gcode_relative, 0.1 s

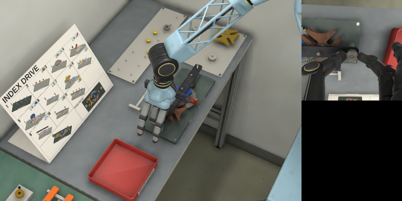R 618 79 85, -1 1 -100, -1 100 1, 23, tips 0 -24 176, 30 95 176, 0 22 178, -30 95 176. Base. Camera 154 940 1371, 32 -54 -78, -86 -51 0

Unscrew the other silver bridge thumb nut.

G91 G1 X-0.2 Y0.7 Z-0.1 A0.3 B-0.1 C10.0 S7.6
